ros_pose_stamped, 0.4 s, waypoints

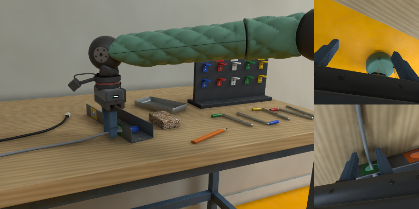R 947 -16 24, 0 0 -100, 100 -7 0, 36. L 801 445 201, 0 0 -100, 0 -100 0, 110. Camera 262 255 289, 82 -51 -26, -52 -85 0
right_pose: {position: {x: 0.9471, y: -0.0160, z: 0.0236}, orientation: {x: 0.730, y: 0.683, z: -0.003, w: 0.000}}
right_gripper: {position: 0.0360}
left_pose: {position: {x: 0.8014, y: 0.4448, z: 0.2006}, orientation: {x: 1.000, y: 0.001, z: -0.001, w: 0.001}}
left_gripper: {position: 0.1100}

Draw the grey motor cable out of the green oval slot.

right_pose: {position: {x: 0.9475, y: -0.0158, z: 0.0200}, orientation: {x: 0.730, y: 0.683, z: -0.003, w: 0.001}}
left_pose: {position: {x: 0.8016, y: 0.4446, z: 0.2007}, orientation: {x: 1.000, y: 0.001, z: 0.000, w: 0.000}}
